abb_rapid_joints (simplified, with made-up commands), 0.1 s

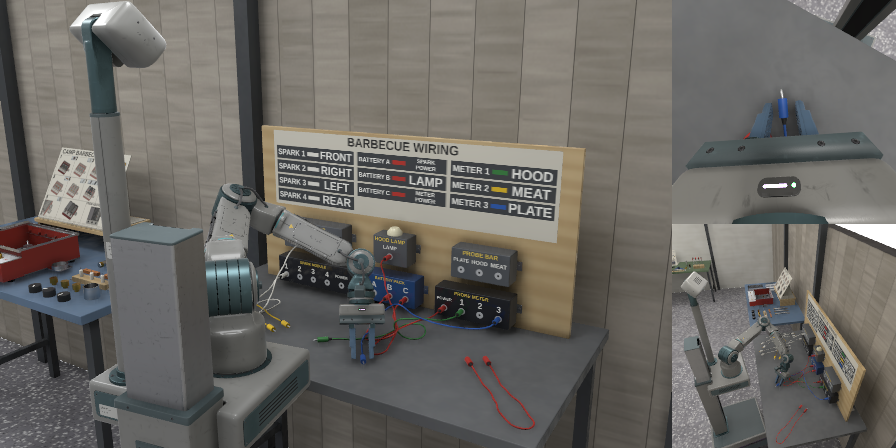R joints -35 76 -69 119 56 62 88, 378 -166 19, -43 -19 -88, -42 91 1, 32. Torso joints 551. Camera -1039 -737 773, 88 40 -27, 41 -91 -2
MoveAbsJ [-35.0,76.0,-69.4,119.0,56.1,61.7,88.3], v10, fine, tool0;
g_MoveTo 32.3;
Set_torso [550.9];

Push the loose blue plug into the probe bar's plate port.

MoveAbsJ [-34.8,76.2,-68.8,119.1,56.6,61.2,88.1], v30, fine, tool0;
